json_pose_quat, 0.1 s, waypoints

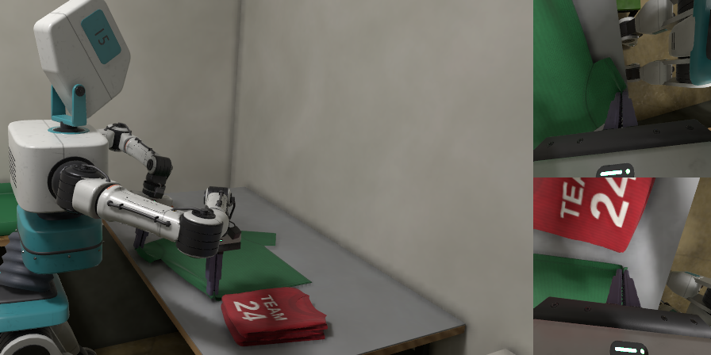R 391 -233 30, 0 0 -100, -100 0 0, 3. L 295 123 34, -24 0 -97, -97 0 24, 3. Base. Camera -184 -1450 725, 49 83 -27, 87 -49 8
{"right": {"position": [0.391, -0.233, 0.030], "rotation": [0.001, 0.707, -0.707, -0.002], "gripper": 0.003}, "left": {"position": [0.295, 0.123, 0.034], "rotation": [0.084, 0.702, -0.702, -0.084], "gripper": 0.003}, "base": [0.000, 0.000, 0.000]}

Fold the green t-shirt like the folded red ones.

{"right": {"position": [0.358, -0.233, 0.030], "rotation": [-0.001, 0.706, -0.708, -0.001], "gripper": 0.002}, "left": {"position": [0.265, 0.123, 0.035], "rotation": [0.108, 0.699, -0.699, -0.106], "gripper": 0.001}}
